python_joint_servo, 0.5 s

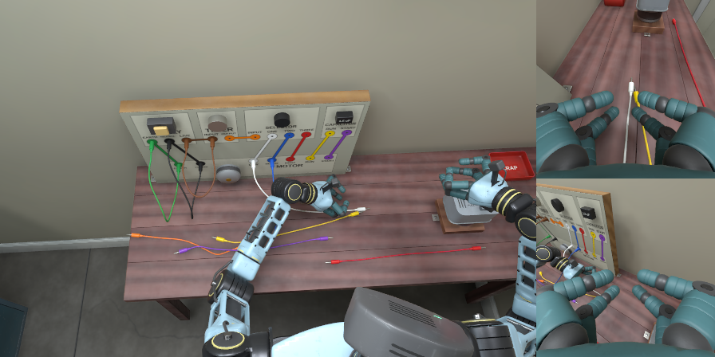R joints 5 44 31 134 76 -79 85, 472 -294 1138, 79 45 -42, 50 -87 0, 25, tips 19 -21 109, 19 21 110, -19 17 131, -19 -17 131. L joints 35 6 -36 77 67 -67 35, 523 -91 872, 8 -81 -58, -99 -10 0, 25, tips 19 20 109, 19 -21 109, -19 -17 131, -19 17 131. Torso joints 688. Base. Camera 29 167 1996, 46 -3 -89, -6 -100 0
right.servo_j([0.093, 0.770, 0.535, 2.340, 1.324, -1.378, 1.490])
right.gripper.move(0.025)
right.move_thumb(0.019, -0.021, 0.109)
right.move_index(0.019, 0.021, 0.110)
right.move_middle(-0.019, 0.017, 0.131)
right.move_ring(-0.019, -0.017, 0.131)
left.servo_j([0.605, 0.107, -0.633, 1.338, 1.174, -1.168, 0.619])
left.gripper.move(0.025)
left.move_thumb(0.019, 0.020, 0.109)
left.move_index(0.019, -0.021, 0.109)
left.move_middle(-0.019, -0.017, 0.131)
left.move_ring(-0.019, 0.017, 0.131)
torso.move(0.688)
base.move(0.000, 0.000, 0.000)

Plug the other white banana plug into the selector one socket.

right.servo_j([0.093, 0.770, 0.535, 2.340, 1.325, -1.378, 1.489])
right.move_index(0.019, 0.020, 0.110)
right.move_middle(-0.019, 0.018, 0.131)
left.servo_j([0.629, 0.069, -0.652, 1.227, 1.213, -1.174, 0.510])
